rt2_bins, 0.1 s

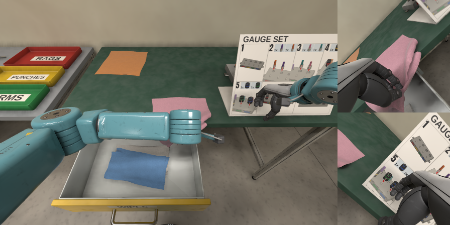R 505 -327 938, 0 0 -100, 100 0 0, 50, tips 15 14 124, 21 79 125, 4 79 125. L 449 -49 871, 0 0 -100, -100 -1 0, 0, tips 17 -45 122, 25 -54 125, 5 -52 123. Base. Head 0 49. Camera 165 0 1313, 66 0 -75, 0 -100 0

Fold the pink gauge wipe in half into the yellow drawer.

0 128 128 128 128 128 128 122 128 128 128 128 128 128 128 128 128 128 128 128 128 128 128 254 128 128 128 128 128 128 128 128 128 128 128 128 128 128
